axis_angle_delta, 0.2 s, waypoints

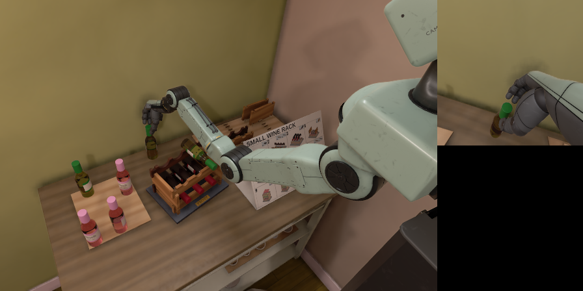R 824 257 189, 1 32 -95, 100 1 1, 49, tips 20 23 149, 31 90 150, 8 90 150, -13 48 79. Base. Camera -141 429 1012, 63 -34 -70, -42 -91 6

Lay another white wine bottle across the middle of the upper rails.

position: -0.2 -0.6 -0.1; rotation: 0.21 -0.10 -0.97 7.7; gripper: 6.0; thumb: 0.0 -0.6 0.0; index: 0.0 0.4 0.0; middle: 0.0 0.6 0.0; ring: 0.0 0.0 0.0
base: 0.0 0.0 0.0
